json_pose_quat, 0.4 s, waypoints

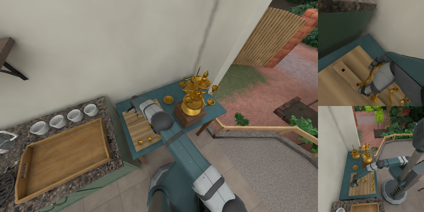R 225 686 81, -10 -23 -97, 29 92 -25, 69, tips 16 6 125, 21 78 126, 4 102 124. Base. Head 40 56. Camera -6 219 895, 43 36 -83, 64 -77 0
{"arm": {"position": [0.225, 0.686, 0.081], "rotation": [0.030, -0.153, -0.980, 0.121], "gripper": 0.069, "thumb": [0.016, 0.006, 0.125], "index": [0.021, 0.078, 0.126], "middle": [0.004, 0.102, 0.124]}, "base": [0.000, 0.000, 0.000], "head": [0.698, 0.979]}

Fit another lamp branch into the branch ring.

{"arm": {"position": [0.260, 0.665, 0.223], "rotation": [0.033, -0.183, -0.975, 0.117], "gripper": 0.055, "thumb": [0.014, 0.023, 0.124], "middle": [0.004, 0.091, 0.125]}}
